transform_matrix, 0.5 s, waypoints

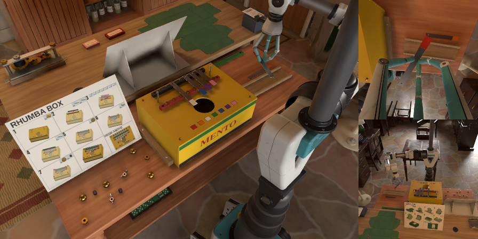R 428 -455 952, 0 0 -100, -47 -88 0, 7, tips 0 -18 199, 3 4 199, -4 4 200. Base. Camera -116 549 1759, 49 -44 -76, -66 -75 0
matrix: 0.883 -0.470 0.002 0.428 -0.470 -0.883 -0.004 -0.455 0.004 0.003 -1.000 0.952; gripper: 0.007; thumb: 0.000 -0.018 0.199; index: 0.003 0.004 0.199; middle: -0.004 0.004 0.200
base: 0.000 0.000 0.000

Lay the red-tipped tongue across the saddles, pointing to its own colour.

matrix: 0.293 -0.956 -0.002 0.448 -0.956 -0.293 0.006 -0.312 -0.007 0.000 -1.000 0.961; gripper: 0.018; thumb: 0.000 0.001 0.192; index: -0.019 -0.011 0.187; middle: 0.020 -0.011 0.187
